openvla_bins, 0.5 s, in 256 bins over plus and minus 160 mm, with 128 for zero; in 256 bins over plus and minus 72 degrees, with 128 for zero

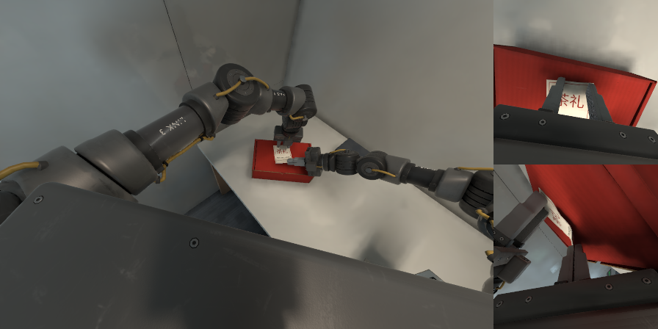R 189 -13 708, -80 -3 60, 30 85 44, 0. L 171 -91 764, 3 35 94, 99 9 -6, 36. Base. Camera 705, 0 -51 -86

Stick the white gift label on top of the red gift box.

129 128 127 128 128 127 42 128 128 128 128 128 128 83 128 128 128
